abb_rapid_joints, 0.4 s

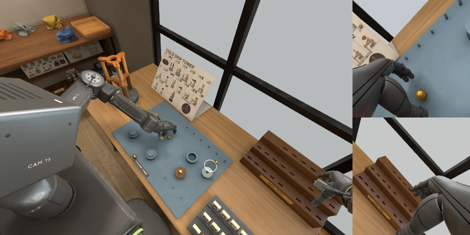R joints 132 80 -119 98 -93 66 -162, 519 -442 335, 0 0 -100, 100 0 0, 81, tips 13 -10 103, 18 89 104, 3 90 105, -11 90 102, -24 88 86. L joints 82 43 -116 111 29 -53 87, 497 129 44, 0 0 -100, -98 19 0, 60, tips 13 -5 105, 20 -76 106, 5 -78 105, -9 -34 55, -18 -33 50. Torso joints 750. Base. Camera 141 -205 820, 48 39 -78, 66 -75 3
T_ROB_R: MoveAbsJ [131.9,79.9,-119.1,97.5,-92.5,65.9,-162.1], vmax, fine, tool0;
T_ROB_R: g_MoveTo 80.6;
T_ROB_R: Set_thumb [12.6,-10.4,103.3];
T_ROB_R: Set_index [17.7,89.0,104.3];
T_ROB_R: Set_middle [3.3,89.6,105.3];
T_ROB_R: Set_ring [-10.5,89.9,102.2];
T_ROB_R: Set_little [-23.7,87.8,85.8];
T_ROB_L: MoveAbsJ [81.8,42.7,-116.5,111.4,28.8,-53.2,86.7], vmax, fine, tool0;
T_ROB_L: g_MoveTo 59.6;
T_ROB_L: Set_thumb [12.7,-5.0,104.8];
T_ROB_L: Set_index [19.7,-75.9,105.7];
T_ROB_L: Set_middle [5.2,-78.4,105.2];
T_ROB_L: Set_ring [-8.6,-34.0,55.4];
T_ROB_L: Set_little [-17.9,-33.0,50.4];
Set_torso [750.0];
Set_base [0.0,0.0,0.0];

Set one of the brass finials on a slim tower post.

T_ROB_R: MoveAbsJ [131.8,80.0,-119.1,97.6,-92.6,65.7,-162.0], vmax, fine, tool0;
T_ROB_L: MoveAbsJ [78.8,41.3,-116.9,108.3,25.6,-52.0,88.6], vmax, fine, tool0;
T_ROB_L: g_MoveTo 37.3;
T_ROB_L: Set_thumb [12.7,-15.0,104.8];
T_ROB_L: Set_index [19.9,-66.1,105.4];
T_ROB_L: Set_middle [5.2,-66.2,105.3];
T_ROB_L: Set_ring [-8.6,-34.1,55.1];
T_ROB_L: Set_little [-17.6,-33.1,50.5];
Set_torso [750.9];
Set_base [-0.1,-0.2,0.0];
